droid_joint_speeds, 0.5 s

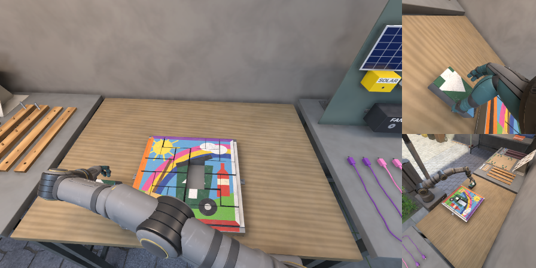R joints -68 66 8 38 -46 70 88, 348 540 58, 0 0 -100, 100 -5 0, 70, tips 13 -2 105, 18 81 106, 3 80 106. Torso joints 495. Base. Camera 20 166 669, 70 5 -71, 7 -100 0

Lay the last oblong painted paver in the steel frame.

[0.00, 0.03, -0.02, 0.05, -0.01, -0.08, 0.05, 0.26, 0.000, 0.010, 0.000, 0.000, -0.013, 0.000, 0.000, -0.015, 0.000, 0.000, 0.000, 0.000, 0.000]
